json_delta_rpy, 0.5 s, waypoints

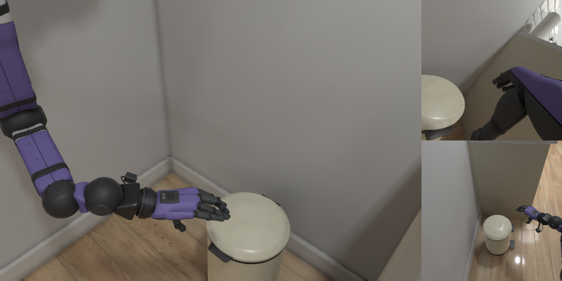R 189 -322 552, 38 -32 -87, 66 -56 49, 93, tips 15 -10 122, 21 104 119, 4 105 123, -12 105 120, -28 102 98. Camera -171 -662 1177, 59 51 -63, 66 -75 0

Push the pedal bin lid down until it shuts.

{"done": true}
